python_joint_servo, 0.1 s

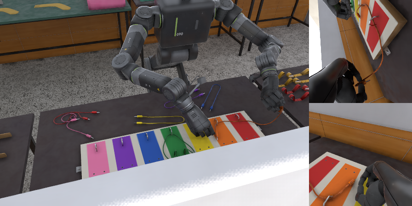R joints 76 32 -62 70 73 -52 35, 685 -120 53, -5 50 -86, 100 9 0, 0, tips 17 40 106, 20 51 107, 7 44 69, -10 41 61, -21 40 55. L joints 68 36 -56 92 27 -48 -30, 706 172 108, 79 36 -50, -42 91 0, 1, tips 18 -34 107, 19 -55 108, 7 -45 63, -10 -43 55, -22 -42 50. Torso joints 191. Base. Camera 1252 -490 748, -74 19 -65, 26 96 -1
right.servo_j([1.332, 0.559, -1.074, 1.224, 1.275, -0.908, 0.613])
right.gripper.move(0.000)
right.move_thumb(0.017, 0.040, 0.106)
right.move_index(0.020, 0.051, 0.107)
right.move_middle(0.007, 0.044, 0.069)
right.move_ring(-0.010, 0.041, 0.061)
right.move_little(-0.021, 0.040, 0.055)
left.servo_j([1.190, 0.620, -0.982, 1.614, 0.473, -0.839, -0.528])
left.gripper.move(0.001)
left.move_thumb(0.018, -0.034, 0.107)
left.move_index(0.019, -0.055, 0.108)
left.move_middle(0.007, -0.045, 0.063)
left.move_ring(-0.010, -0.043, 0.055)
left.move_little(-0.022, -0.042, 0.050)
torso.move(0.191)
base.move(0.000, 0.000, 0.000)

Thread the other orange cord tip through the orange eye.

right.servo_j([1.332, 0.559, -1.075, 1.224, 1.274, -0.908, 0.614])
right.move_thumb(0.018, 0.041, 0.105)
right.move_index(0.020, 0.050, 0.106)
right.move_ring(-0.011, 0.041, 0.061)
left.move_thumb(0.018, -0.040, 0.104)
left.move_index(0.020, -0.049, 0.104)
left.move_ring(-0.010, -0.044, 0.055)
